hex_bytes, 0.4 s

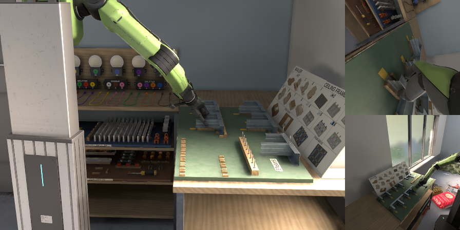R 158 530 1693, 56 81 -17, 17 9 98, 0, tips 14 37 124, 24 48 125, 6 50 125, -10 43 56. Base. Camera 579, 0 28 96, 100 0 0

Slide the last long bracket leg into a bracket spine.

8058097EE800800800E757F975E81F81A89381080289280E800800800800800800
